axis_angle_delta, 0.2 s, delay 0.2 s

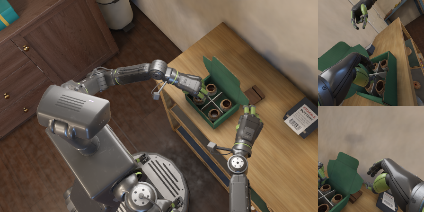R 514 -181 238, 49 53 -70, 72 21 66, 22, tips 15 29 124, 23 66 125, 6 65 125, -10 40 66, -21 39 60. L 475 23 99, 29 -30 -91, -40 82 -40, 18, tips 15 -30 124, 24 -64 125, 6 -63 125, -10 -40 66, -22 -39 59. Base. Camera 129 -442 1450, 13 37 -92, 78 -61 -14

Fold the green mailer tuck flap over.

right position: 2.4 3.0 1.7; rotation: 0.66 0.75 -0.11 8.7; thumb: 0.0 0.0 0.0; index: 0.0 0.0 0.0; middle: 0.0 0.0 0.0; ring: 0.0 0.0 0.0; little: 0.0 0.0 0.0
left position: -0.8 -0.1 0.2; rotation: -0.37 0.39 0.84 16.7; gripper: 1.8; index: 0.0 0.0 0.0; middle: 0.0 0.0 0.0; ring: 0.0 0.0 0.0; little: 0.0 0.0 0.0
base: 0.0 0.0 0.0
